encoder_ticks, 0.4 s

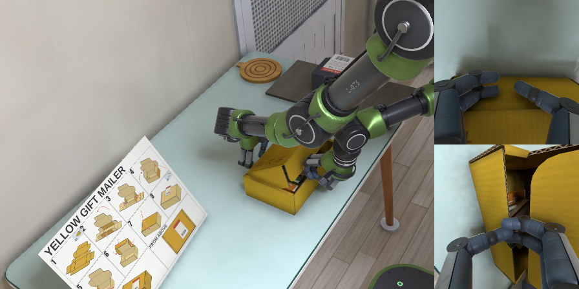R joints -51 -8 91 -5 -79 53, 395 27 74, 72 -2 -69, 69 -2 72, 0, tips 0 0 125, 12 1 128, -12 1 128. L joints -12 29 39 49 -69 82, 577 19 46, -4 -9 -100, -4 -100 9, 20, tips 0 19 129, 12 -19 131, -12 -17 130. Torso joints 735. Base. Camera -109 933 1114, 51 -56 -65, -81 -57 -14
1467,1959,3083,1992,1144,2654,0,0,0,125,12,1,128,-12,1,128,1906,2380,2489,2604,1263,2982,20,0,19,129,12,-19,131,-12,-17,130,735,0,0,2048

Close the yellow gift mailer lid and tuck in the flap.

1470,1961,3079,1994,1145,2651,0,0,1,126,12,0,127,-12,0,128,1907,2354,2563,2593,1233,3020,20,0,19,129,12,-19,131,-12,-18,130,735,0,0,2048
